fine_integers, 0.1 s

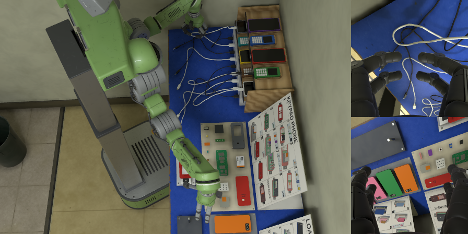R 98 -601 1007, 0 0 -100, 70 71 0, 126, tips 18 -74 147, 18 74 147, -18 74 147, -18 -74 147. L 497 220 882, -1 -1 -100, 62 -79 0, 24, tips 18 20 131, 18 -20 131, -18 -20 131, -18 20 131. Base. Camera -124 -968 2527, 17 44 -88, 88 -47 -6
9829,-60070,100657,11928,29051,-20,12610,1842,-7386,14666,1842,7369,14672,-1842,7369,14672,-1842,-7368,14672,49701,22047,88205,29635,10204,-135,2371,1838,1996,13065,1842,-1975,13094,-1842,-1983,13086,-1842,1988,13066,0,0,0

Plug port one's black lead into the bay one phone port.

9830,-60093,100649,11926,29046,-37,12610,1842,-7381,14669,1842,7362,14674,-1842,7362,14674,-1842,-7362,14674,48482,24401,85826,30980,5207,-42,2359,1838,2005,13068,1842,-1984,13087,-1842,-1992,13079,-1842,1978,13058,0,-1,0
